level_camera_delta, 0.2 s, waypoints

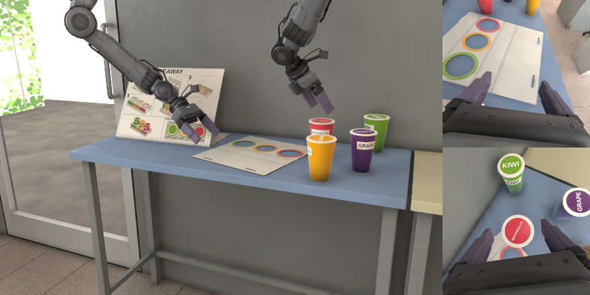R 299 247 1237, 55 82 14, 25 0 -97, 94. L -59 348 1297, 65 62 -45, -57 0 -82, 94. Base. Camera 411, -1 29 96, 100 3 0

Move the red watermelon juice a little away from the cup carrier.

R502512501 L500500500500500500500 B500500500
